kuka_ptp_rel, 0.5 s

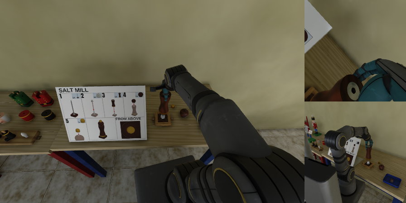R joints 1 -18 -1 124 -11 38 16, 425 -23 1016, 0 -1 -100, 98 -21 0, 50, tips 13 8 105, 19 70 105, 5 71 105. Torso joints 475. Base. Camera 16 140 1446, 65 -16 -74, -23 -97 0

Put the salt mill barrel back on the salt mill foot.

PTP_REL {A1 0.27, A2 0.65, A3 0.13, A4 1.66, A5 -0.41, A6 -2.30, A7 0.51}
GRIP(35.4)
